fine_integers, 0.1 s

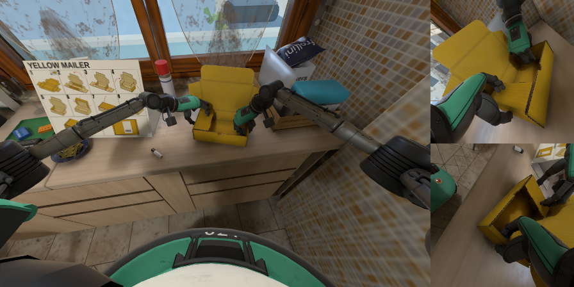R 528 -104 26, 19 -30 -93, 4 95 -30, 4, tips 18 36 123, 21 55 122, 7 55 121, -10 44 56, -22 42 50. L 555 100 69, 25 -24 -94, -53 78 -34, 55, tips 15 -12 124, 24 -82 126, 6 -83 125, -10 -40 66, -22 -39 60. Base. Head 3 50. Camera 90 5 493, 61 4 -79, 6 -100 0
52827,-10360,2591,230,29135,-4511,387,1811,3606,12276,2146,5494,12210,697,5492,12090,-1003,4352,5582,-2186,4166,5024,55489,10000,6913,-8848,28000,-4575,5536,1498,-1237,12447,2371,-8196,12561,599,-8349,12508,-1015,-4022,6593,-2162,-3926,5951,0,0,0,594,8763

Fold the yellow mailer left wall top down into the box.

52769,-10626,1466,187,29220,-4690,0,2038,7135,10384,2032,4276,11681,564,4497,11634,-1012,4343,5575,-2120,4173,5087,55392,9671,6359,-6998,29136,-3046,3293,1593,-2655,12245,2269,-7492,12456,599,-7587,12402,-1016,-4021,6332,-2063,-3927,5704,-3,1,1,591,8763
